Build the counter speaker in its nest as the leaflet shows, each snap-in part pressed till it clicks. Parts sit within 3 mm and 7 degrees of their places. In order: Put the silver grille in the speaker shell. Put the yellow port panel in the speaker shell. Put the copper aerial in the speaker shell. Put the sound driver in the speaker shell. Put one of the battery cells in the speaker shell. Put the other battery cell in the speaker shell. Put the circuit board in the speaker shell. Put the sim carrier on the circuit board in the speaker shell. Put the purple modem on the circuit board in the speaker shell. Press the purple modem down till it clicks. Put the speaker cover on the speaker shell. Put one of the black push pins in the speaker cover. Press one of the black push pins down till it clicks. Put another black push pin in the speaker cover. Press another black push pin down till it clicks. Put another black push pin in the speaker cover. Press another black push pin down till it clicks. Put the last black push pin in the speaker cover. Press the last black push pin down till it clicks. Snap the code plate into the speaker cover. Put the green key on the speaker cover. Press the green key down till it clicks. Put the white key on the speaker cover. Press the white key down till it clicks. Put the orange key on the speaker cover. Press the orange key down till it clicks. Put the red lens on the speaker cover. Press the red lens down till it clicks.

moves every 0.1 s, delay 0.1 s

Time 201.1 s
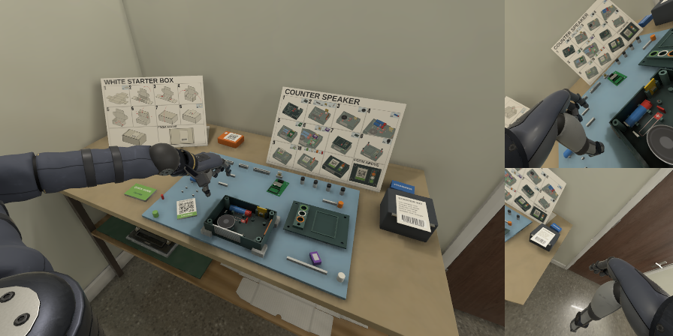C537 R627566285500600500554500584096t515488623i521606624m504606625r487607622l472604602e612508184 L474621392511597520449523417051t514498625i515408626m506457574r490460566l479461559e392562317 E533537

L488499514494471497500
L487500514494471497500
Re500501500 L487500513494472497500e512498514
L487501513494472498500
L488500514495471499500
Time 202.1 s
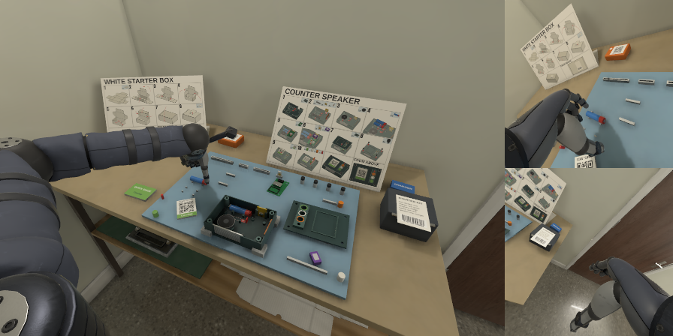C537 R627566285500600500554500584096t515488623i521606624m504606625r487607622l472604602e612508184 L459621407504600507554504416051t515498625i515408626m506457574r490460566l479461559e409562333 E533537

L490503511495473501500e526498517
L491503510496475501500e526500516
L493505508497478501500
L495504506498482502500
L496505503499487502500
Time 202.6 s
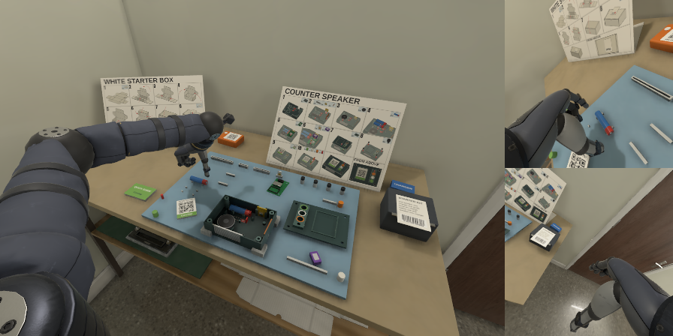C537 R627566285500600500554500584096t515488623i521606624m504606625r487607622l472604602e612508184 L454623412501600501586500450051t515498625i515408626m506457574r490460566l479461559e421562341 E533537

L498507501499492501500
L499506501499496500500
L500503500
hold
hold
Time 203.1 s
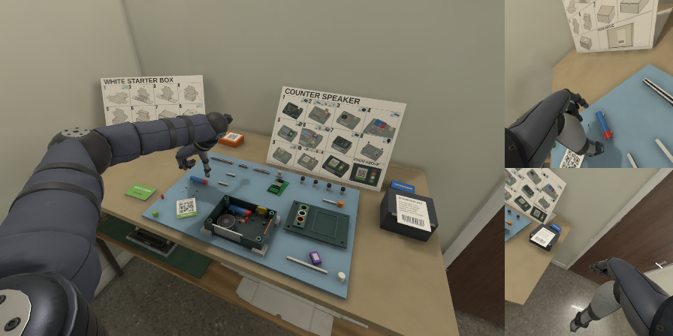C537 R627566285500600500554500584096t515488623i521606624m504606625r487607622l472604602e612508184 L453626412500600499591500459051t515498625i515408626m506457574r490460566l479461559e424563342 E533537

hold
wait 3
L500506503
L501514505
L502518504
L501517502501499500500
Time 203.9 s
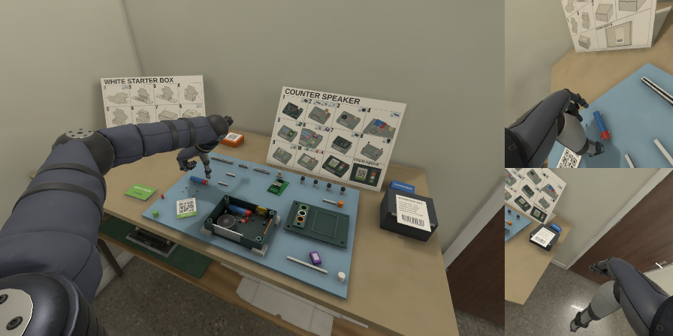C537 R627566285500600500554500584096t515488623i521606624m504606625r487607622l472604602e612508184 L454630414500600499591500459051t515498625i515408626m506457574r490460566l479461559e426565343 E533537

L500513501
L499509500
L500505500
hold
hold
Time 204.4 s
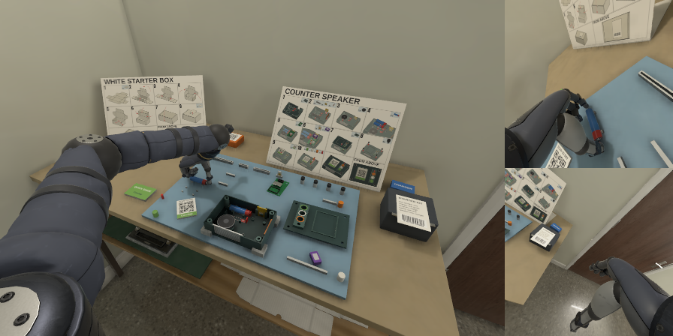C537 R627566285500600500554500584096t515488623i521606624m504606625r487607622l472604602e612508184 L454636414500600500592500460051t515498625i515408626m506457574r490460566l479461559e427567343 E533537

hold
Lt500496500i500503500
hold
Li500503500
Lt500497500i500503500
Lt500497500i500503500
Lt500497500i500503500
Lt500497500i500503500
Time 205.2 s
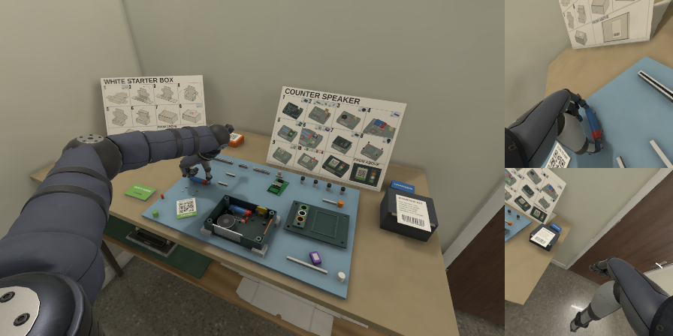C537 R627566285500600500554500584096t515488623i521606624m504606625r487607622l472604602e612508184 L454635414500600500592500460042t514493625i515415626m506457574r490460566l479461559e427567343 E533537

Lt500501500i500503500
Lt501498500
Lt501491500i501507500m500500497r500500498l500500498
Lt501485499i501512499r500500497
Li501513499m500500497r500500497l501500497
Lt500485499i501515499m500500497r500500497
Lm500500497r500500497l501499498
L500497499m500500497r500500497l500500498
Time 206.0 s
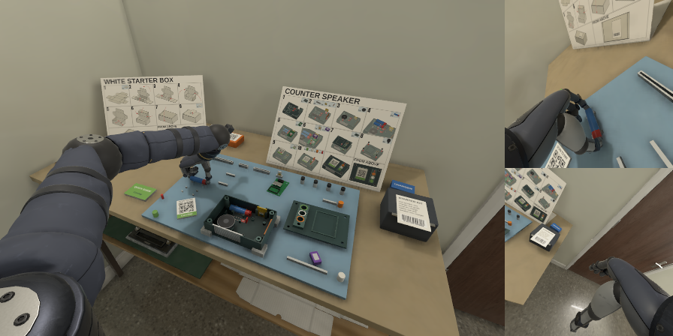C537 R627566285500600500554500584096t515488623i521606624m504606625r487607622l472604602e612508184 L454636414500600500592500460039t515491625i515416626m506456569r490460562l479461556e427567343 E533537

L500492499m500500497r500500497l500500498
L501487498
L505485494t501485499m500500497r500499497l500499498
L511483487499500499500e496490499
L519483478
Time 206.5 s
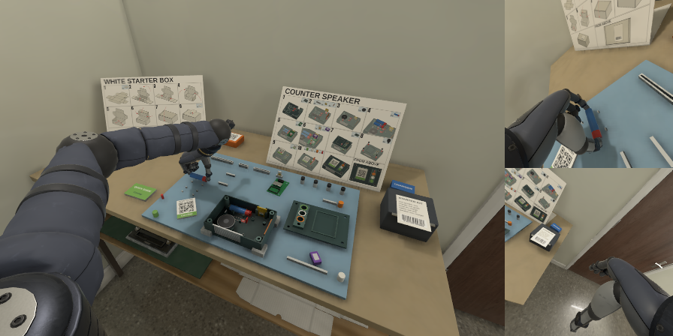C537 R627566285500600500554500584096t515488623i521606624m504606625r487607622l472604602e612508184 L456629411500600500592500460039t515491625i515416626m506456565r490459558l479460552e426564343 E533537

L525484470499500499500m500499498r499499499l500499499
L529487464499500498500
L532489462
L533492461499500499500r500498499l500499499e506496503
L533494461498500498500
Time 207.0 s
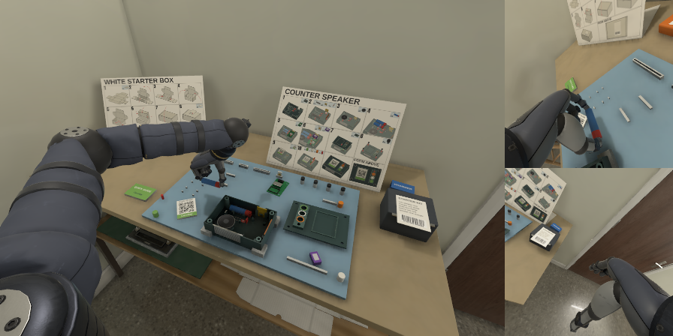C537 R627566285500600500554500584096t515488623i521606624m504606625r487607622l472604602e612508184 L473622392503600499591497460040t515491625i515416626m506455563r490458556l478458551e425562343 E533537

L533495461
L531499463499499498500e516498506
L528502467e516492506
Re500498500 L522507474498500499500e515490505
L513515484498500499500e512495503
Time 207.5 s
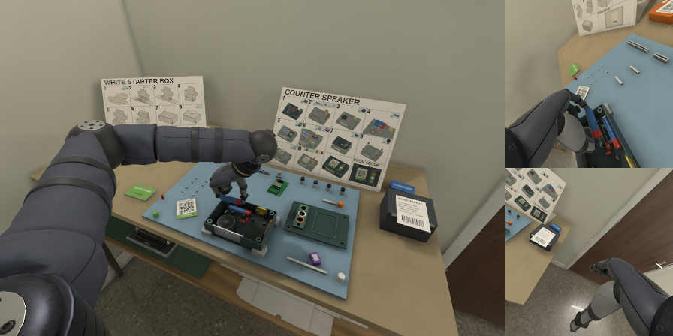C537 R627566285500600500554500584096t515488623i521606624m504606625r487607622l472604602e612508184 L488623374506600498592494460040t515491625i515416626m506455563r490457556l478458551e433560345 E533537

L506518492
L502515497
L500510500
L500504500
L500501500
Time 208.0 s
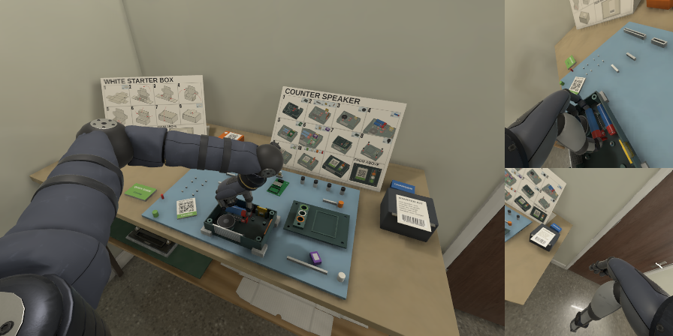C537 R627566285500600500554500584096t515488623i521606624m504606625r487607622l472604602e612508184 L490629372506600497592493461040t515491625i515416626m506455563r490457556l478458551e435561346 E533537

L500500500
hold
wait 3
L500500500501501502500
L501500499502502503500
L501503499502502502500
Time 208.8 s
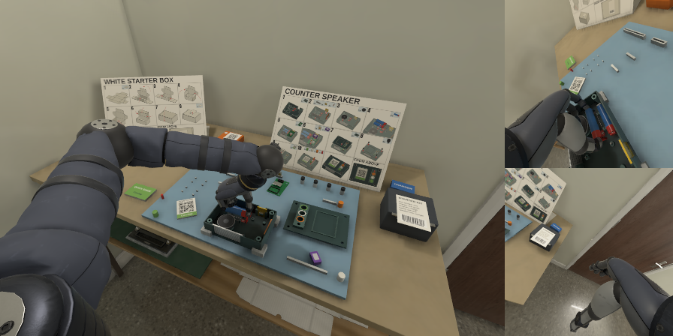C537 R627566285500600500554500584096t515488623i521606624m504606625r487607622l472604602e612508184 L490629372504600498591495460040t515491625i515416626m506455563r490457556l478458551e436561346 E533537

L500505500
L498504501
L496502501
L498502501501500503500
L501502500503500506500
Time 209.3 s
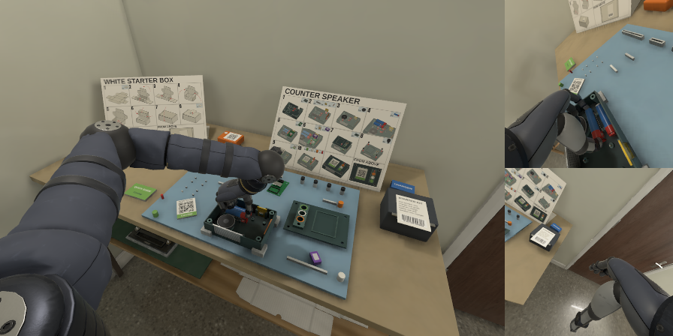C537 R627566285500600500554500584096t515488623i521606624m504606625r487607622l472604602e612508184 L489631372503600499591497458040t515491625i515416626m506455563r490457556l478458551e436562346 E533537

L501504499503500505500
L501505499501500502500
hold
hold
hold
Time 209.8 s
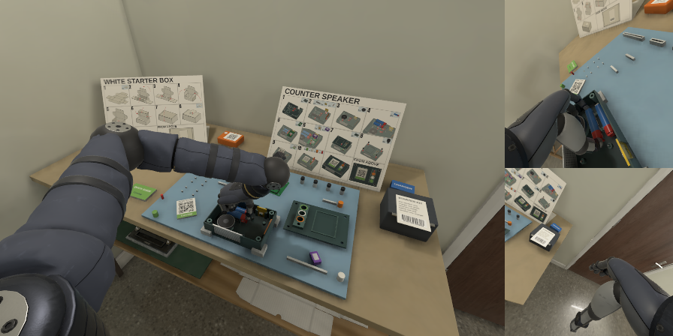C537 R627566285500600500554500584096t515488623i521606624m504606625r487607622l472604602e612508184 L489632372497600502591503458040t515491625i515416626m506455563r490457556l478458551e439563347 E533537

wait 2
Lt501492500i501507500
Lt500501500i500501500
Lt500502500i500499500
Lt500503500i500497500
Lt500503500i500497500
Lt500502500
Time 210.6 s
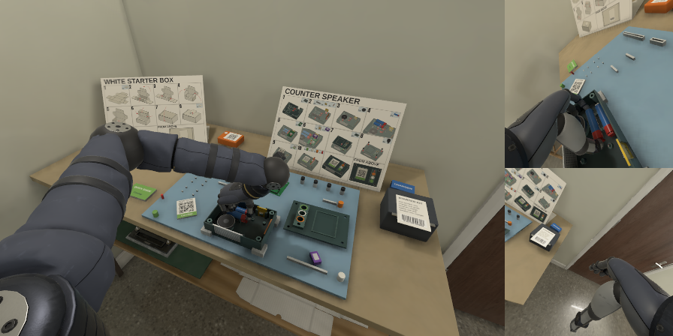C537 R627566285500600500554500584096t515488623i521606624m504606625r487607622l472604602e612508184 L489633372497600502591503458045t515494625i515414626m506455563r490457556l478458551e439563347 E533537

L500497500
L500489500i500499500
L500482500m500501503r500501502l500501501e499488500
L500479499i500499500m500500506r500500504l501503503e499481499
L499481497i500499500m500500506r500501504l501502506e498480499
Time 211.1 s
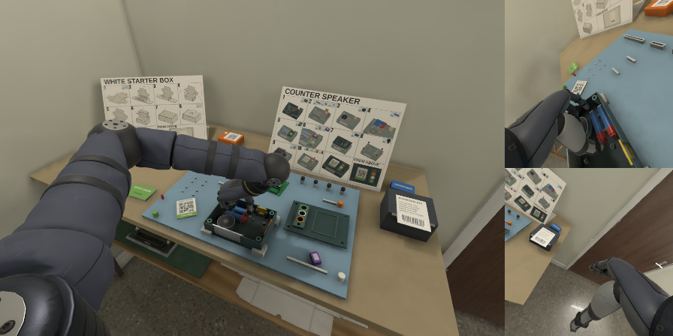C537 R627566285500600500554500584096t515488623i521606624m504606625r487607622l472604602e612508184 L489628372497600502591503458047t515496625i515412626m506456565r490458557l478459551e438559347 E533537

L498484496m500500506r500503504l500500504e499487499
L498488498m500501505r500502504l500500503e499490499
Lm500500504r500501505
Lr500499503l500500502
Lm500500501r500500502l500500502
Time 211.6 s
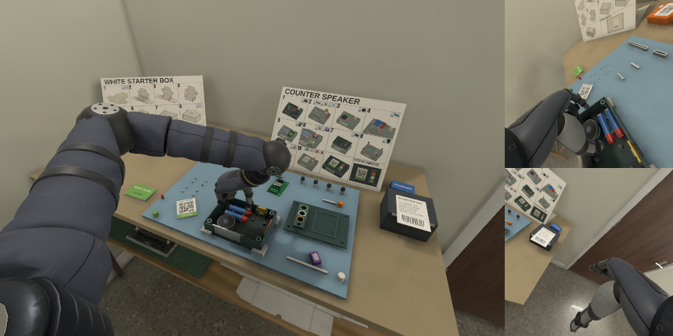C537 R627566285500600500554500584096t515488623i521606624m504606625r487607622l472604602e612508184 L489622371497600502591503458047t515496625i515411626m506456573r490460564l478460557e438553347 E533537

Lr500500501
L500500499
hold
Ll501501501
hold
L504500504t500493500i500507500
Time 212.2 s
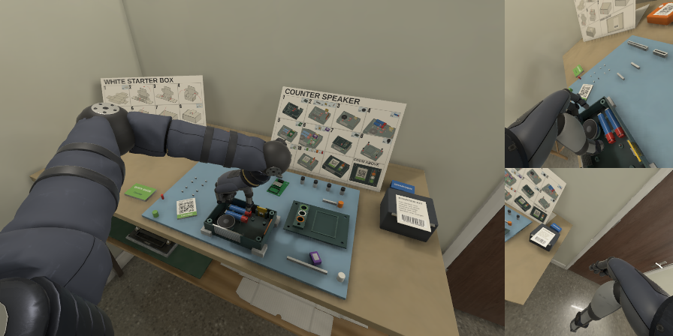C537 R627566285500600500554500584096t515488623i521606624m504606625r487607622l472604602e612508184 L489622370497600502591503458047t515496625i515411626m506457574r490460566l479461560e438553346 E533537

L510500511t500489500i500511500e513492502
L518499519500501500500t500489500i500510500e521490503
L524498526500502499500t500491500i500504500e527496504
L529499532500503499500t500498500i500505500e531500504
L531499535500503499500t500498500e535502503
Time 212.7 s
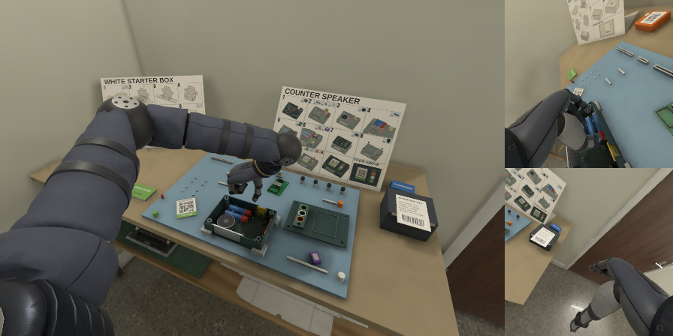C537 R627566285500600500554500584096t515488623i521606624m504606625r487607622l472604602e612508184 L499621382498600501590503456028t515483625i515423626m506457574r490460566l479461560e450551348 E533537

L533499536501503498500t500498499i500505499e536502501
L533500536501504498500t501486497i501514497m500500498r500500498l500499498
L531501534501504498500t500499500i500499500m500500501r500500501l500499500
L527503530501503498500i500496501m500500501r500500501
L523505525501503499500r500500501l500500501
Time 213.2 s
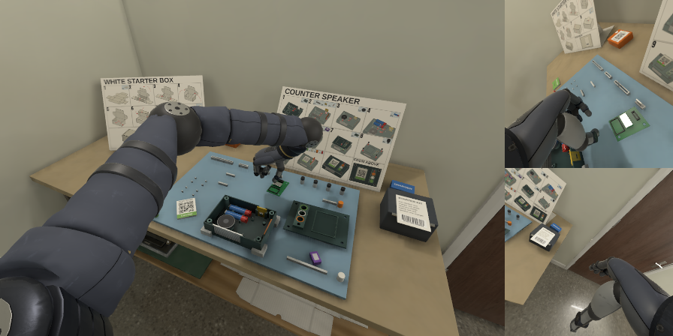C537 R627566285500600500554500584096t515488623i521606624m504606625r487607622l472604602e612508184 L516621401501600502587500451021t515478624i515428625m506457574r490460566l479460559e470555348 E533537

L518509520501503499500
L512511513501502499500
L506512506
L502509502501501499500
L500505501
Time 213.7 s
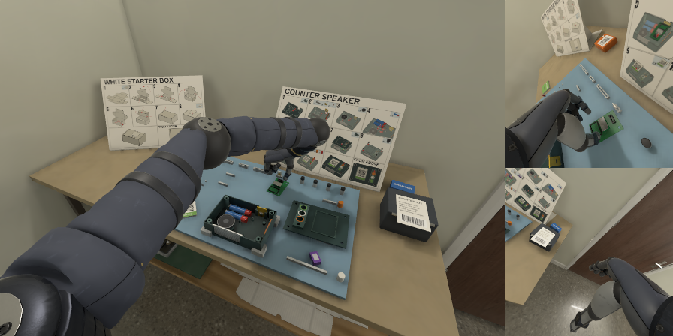C537 R627566285500600500554500584096t515488623i521606624m504606625r487607622l472604602e612508184 L522627407502600502585499448024t515481624i515426626m506457574r490460566l478460560e479560346 E533537

hold
hold
hold
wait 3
L501506503499499501500
L503513505498499502500
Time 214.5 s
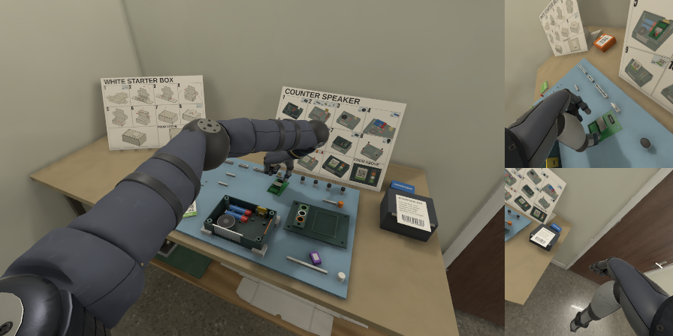C537 R627566285500600500554500584096t515488623i521606624m504606625r487607622l472604602e612508184 L522628408502600502585499448024t515481624i515426626m506457574r490460566l478460560e481561346 E533537

L503518504498499502500
L502518502
L500514500
L499509500
hold
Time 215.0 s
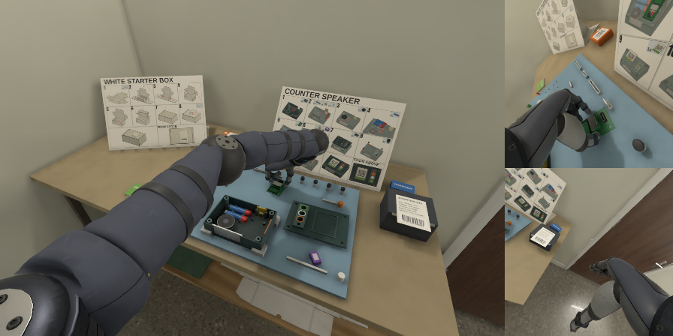C537 R627566285500600500554500584096t515488623i521606624m504606625r487607622l472604602e612508184 L523636409500600500586500449024t515481624i515426626m506457574r490460566l478460560e487568343 E533537

L501501500
L501500500
hold
Lt500495500i499504500
Lt500494500i499505500
Li500506500
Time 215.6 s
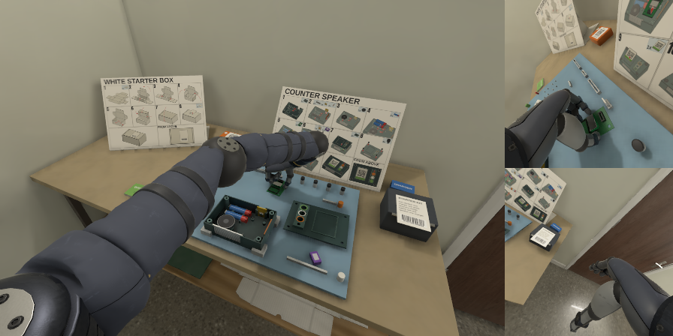C537 R627566285500600500554500584096t515488623i521606624m504606625r487607622l472604602e612508184 L523636409500600500586500449021t515478624i515428626m506457574r490460566l478460560e487568343 E533537

Lt500495500i500506500
Lt500496500i500506500
Lt500499499i500503499
Lt500493498i501508497m500500499r500500498l501500499
Lt501487497i502513496m500500497r500500497l501500497
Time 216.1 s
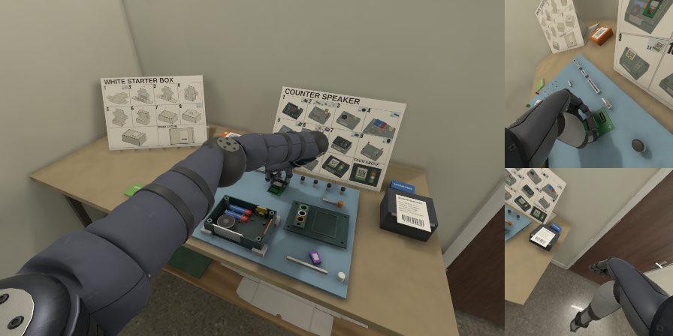C537 R627566285500600500554500584096t515488623i521606624m504606625r487607622l472604602e612508184 L523636409500600500586500449015t515475624i515433626m506457574r490460566l478460560e487568343 E533537

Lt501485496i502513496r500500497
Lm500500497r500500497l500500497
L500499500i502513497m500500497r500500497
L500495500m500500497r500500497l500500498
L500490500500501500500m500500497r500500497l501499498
